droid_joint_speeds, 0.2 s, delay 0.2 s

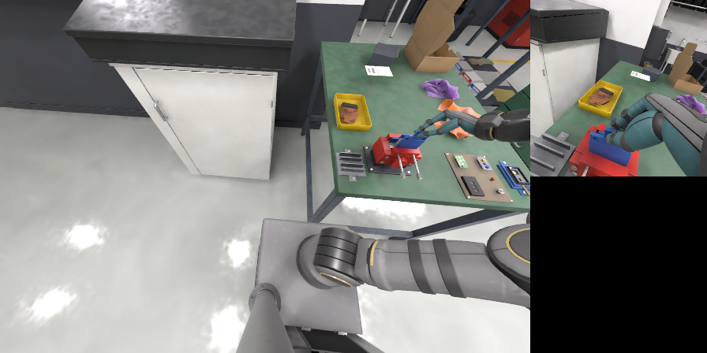R joints -73 -39 -105 85 7 65 -28, 412 -257 172, 6 51 -86, 100 -9 1, 0, tips 12 33 104, 20 43 106, 6 45 105. Torso joints 429. Base. Camera 5 164 564, 48 5 -87, 10 -100 0

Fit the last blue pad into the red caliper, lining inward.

[0.00, 0.00, 0.00, 0.00, 0.00, 0.00, 0.00, 1.00, 0.000, 0.000, 0.000, 0.000, 0.000, 0.000, 0.000, 0.000, 0.000, 0.000, 0.000, 0.000, 0.00]
